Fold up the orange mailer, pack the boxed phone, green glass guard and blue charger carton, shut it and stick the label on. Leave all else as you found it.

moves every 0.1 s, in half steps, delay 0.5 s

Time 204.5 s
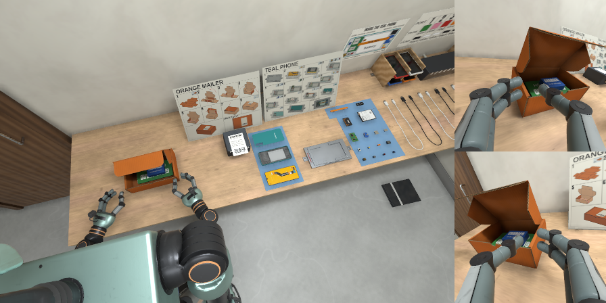C567 R444742319439513578580514559022t500480646i512519647m488519647e500697205 L371740303523521595597485480038t500528646i512473647m488474647e371698174

L499444555482540507500
L508442573484540507500
L515444578484536509500
L522450576484534509500
L529464569487530506500
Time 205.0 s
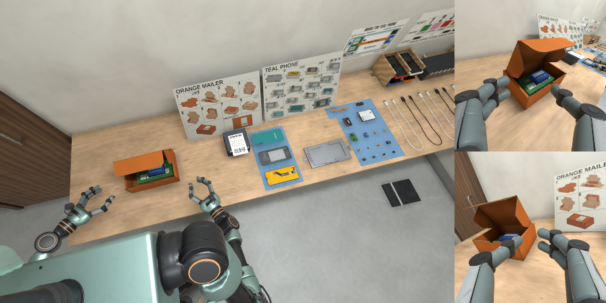C567 R460739315439506579579516560023t500479646i512519647m488519647e516692205 L365726302553538576584487448065t500542646i512459647m488460647e330691182

L533482558491522504500
L537498542495512503500
R501498496 L537510528498504502500
L540516522
L538518522
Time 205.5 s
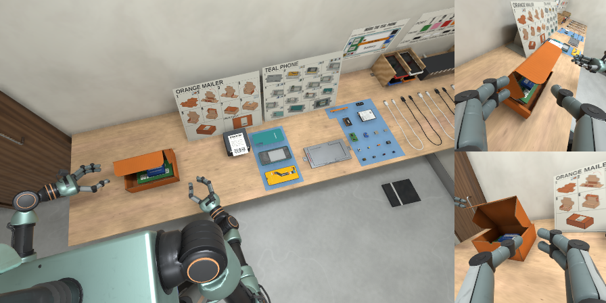C567 R460739315439506579579517559023t500479646i512519647m488519647e515692205 L369712321571552547563482425066t500542646i512459647m488459647e337705221

L538520524
L533524521
L517528505496498499500
L505532493
L503532484502500500500
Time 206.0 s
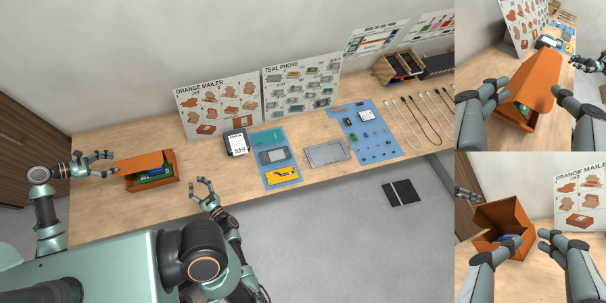C567 R460739315439506579579517559023t500479646i512519647m488519647e515692205 L379714331574554539557480420066t500542646i512459647m488459647e353708236

L503530482509506504500
L508530481516512509500
L510530482520514512500
L509532485522516513500
L508534489522516513500t500499499
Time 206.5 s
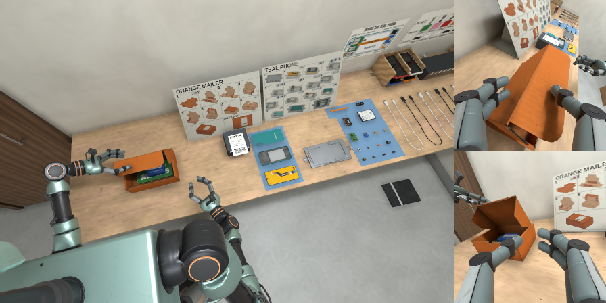C567 R460739315439506579579517559023t500479646i512519647m488519647e515692205 L385722334574555539558479421066t500542646i512459647m488459647e360710236

L508534491522516511500
L508536491522516513500
L507536493524516513500t500498500
L507536493524518513500
L508534491524518513500
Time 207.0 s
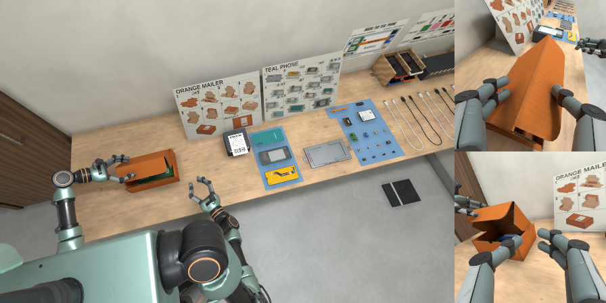C567 R460739315439506579579517559023t500479646i512519647m488519647e515692205 L387731330574555539548498412067t500543646i512459647m488459647e363711230

L508532491524518513500
L508530491522516513500
L506526491513510509500t500498501
L501518494495496497500
L496512497480484490500m500503500
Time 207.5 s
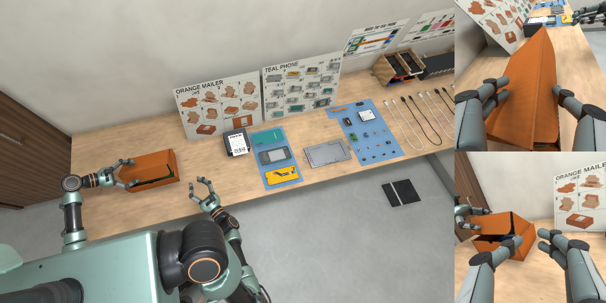C567 R460739315439506579579517559023t500479646i512519647m488519647e515692205 L389740328574554539532522408067t500543645i512459647m488459647e366711228

L493510496474480487500t500498500m500501500
L492510490472480486500t500496500i500503500m500504500
L493506482470480486500t500494499i500505500m500506500
L494502476471480484500t500494499m500508500
L498502471473480484500t500493499i500505499m500510500
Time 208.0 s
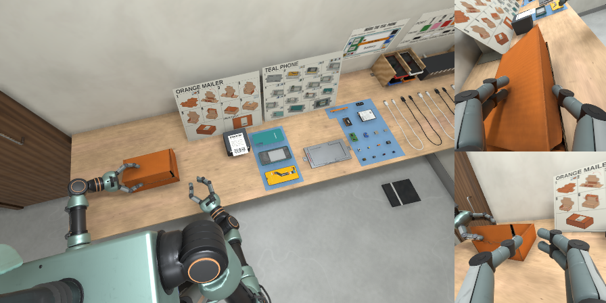C567 R460739315439506579579517559023t500479646i512519647m488519647e515692205 L391746326574554539524534409068t500543646i512459647m488457646e367712226

L500500467476482487500t500504500i500496500m500504500
L503500464482488490500
L507502467487492493500m500501500
L505506474491494496500
L503510484
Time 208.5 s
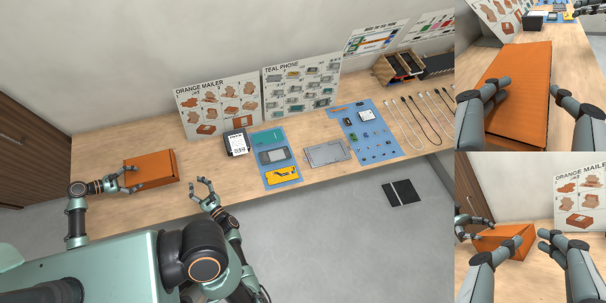C567 R460739315439506579579517559023t500479646i512519647m488519647e515692205 L390748322574554540544505411060t500538645i512463647m488457647e366712221

L499510494m500502500
L498508498
L498508498496500499500m500502500
L501508496
hold
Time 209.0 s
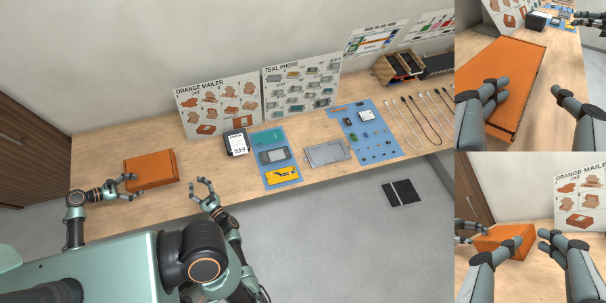C567 R460739315439506579579517559023t500479646i512519647m488519647e515692205 L391748315574555540552492415066t500542645i512459647m488458647e367712214

Lm500502501
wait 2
R524496521503494496500 L499498496
R551494541505488493500 L499486496
R563492551508484491500 L502476500
R563492551508484489500 L498472500m500499500
R561490551507482483500 L472460478
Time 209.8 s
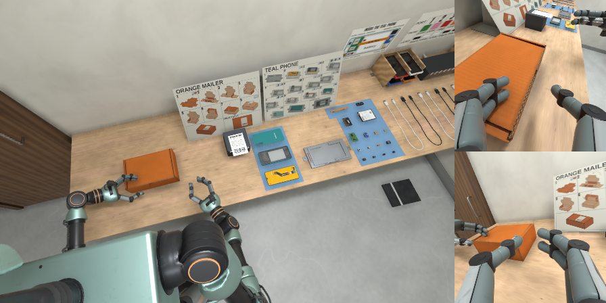C567 R460739315439506579579517559023t500479646i512519647m488519647e515692205 L391749315574554541552493415066t500542645i512459647m488459646e367712214

R558492548506482479500 L442450454
R558488546509480473500 L430446443
R558486546512478468500 L429448445502500502500
R558490546520480461500 L436468453500504520500
R556492546529482459500 L443492460499508538500
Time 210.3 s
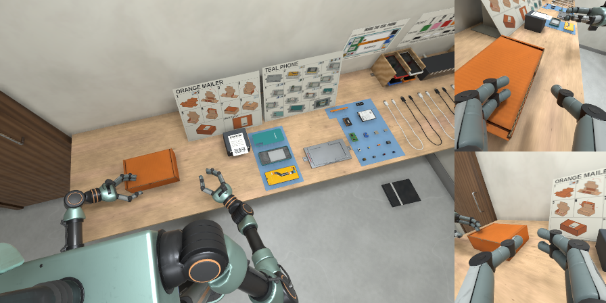C567 R474738326430507571571507570023t500479646i512519647m488519647e538687225 L390744314574555540552491415065t500542645i512459647m488460647e363711212

R553494541532484460500 L444506462499510549500
R549492540534486460500 L444508462498510551500
R546492536536486462500 L444508462499510549500
R546492536538486461500 L441508460498510551500
R546492536538488463500 L443510460498508551500
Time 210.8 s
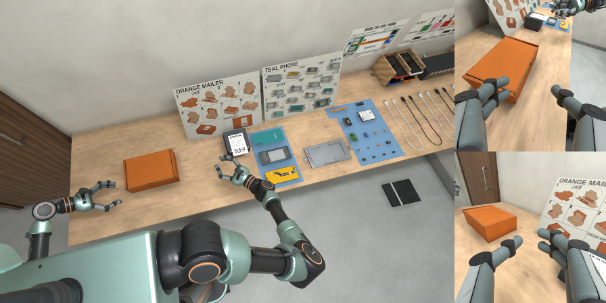C567 R490736339421522558553477581023t500479646i512519647m488519647e552676244 L371733300568563538551496414066t500542645i512459647m488459647e337702199

R548492538540486461500 L445510461498510553500
R550492538538486463500 L447508461498510551500
R553492541538486463500 L448508463499508549500
R553492541536484462500 L468506477500504529500
R553492541532484463500 L488502489500502510500
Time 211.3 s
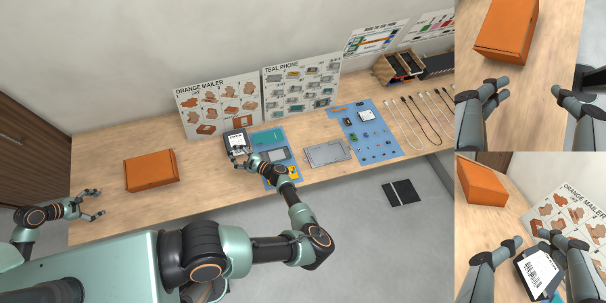C567 R504734350424532556525435572023t500479646i512519647m488519647e555670253 L355736290534588532540517410066t500542645i512459647m488459647e329696192

R533494527519490477500
R509496508505498493500
hold
R499498496
hold
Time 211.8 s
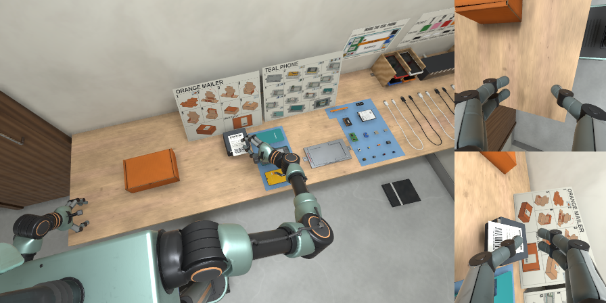C567 R519732362428539558487411545023t500479646i512519647m488519647e554671260 L342739282501595531525529408066t500542645i512459647m488459647e332695186

hold
hold
R498496498
hold
hold
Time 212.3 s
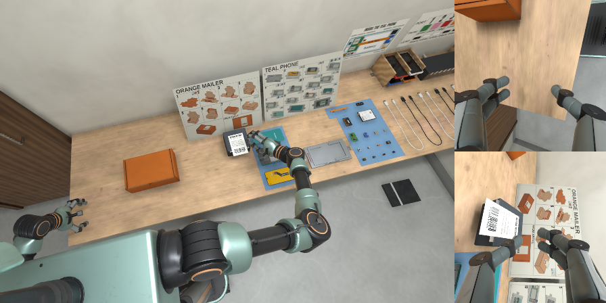C567 R522732364429541558481410540023t500479646i512519647m488519647e554671261 L342739283501595530524529408066t500542645i512459647m488459647e333695187

R498498498
hold
B499504496
B496516484
B492531469
R489490492 B490542458
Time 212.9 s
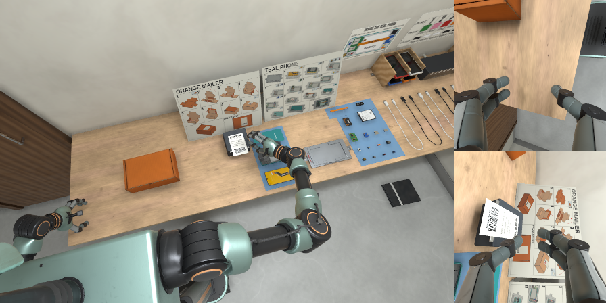C567 R522732364429541558481410540023t500479646i512519647m488519647e554671260 L342739283501595530525529408066t500542645i512459647m488459647e333695187

B489546455
B490542459
B492530470
B496513486
hold
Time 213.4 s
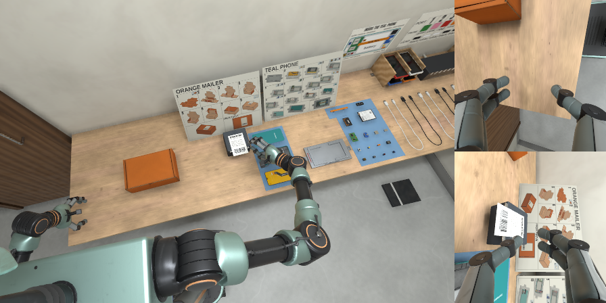C567 R524733354433541562484410541023t500479646i512519647m488519647e550670251 L340739285503595530518529406066t500542645i512459647m488459647e325695188

hold
hold
hold
hold
hold
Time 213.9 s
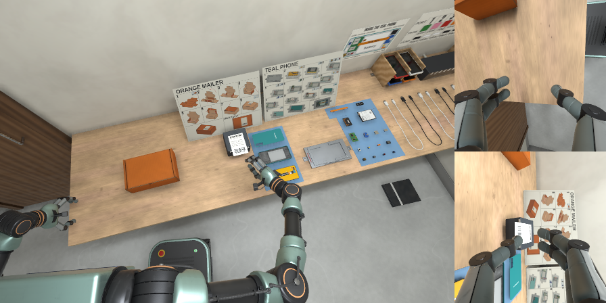C567 R521731335441541569488410543023t500479646i512519647m488519647e536671228 L331739285507595530508529405066t500542645i512459647m488459647e306696193

hold
hold
hold
R496524511507500497500
R487548524514500493500
